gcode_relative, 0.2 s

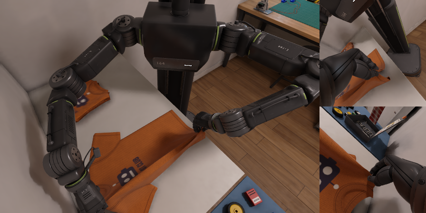R 658 -183 114, 0 -1 -100, 71 70 -1, 0, tips 13 34 103, 16 48 106, 3 46 105, -11 41 103, -24 42 91. L 348 131 116, -1 0 -100, 71 71 -1, 0, tips 12 -30 105, 19 -41 105, 7 -43 106, -11 -38 102, -23 -40 92. Base. Camera 736 12 738, -60 -8 -79, -12 99 -1

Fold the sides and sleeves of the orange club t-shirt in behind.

T1 G91 G1 X0.7 Y0.3 Z24.1
T2 G91 G1 X0.3 Y-0.3 Z24.2
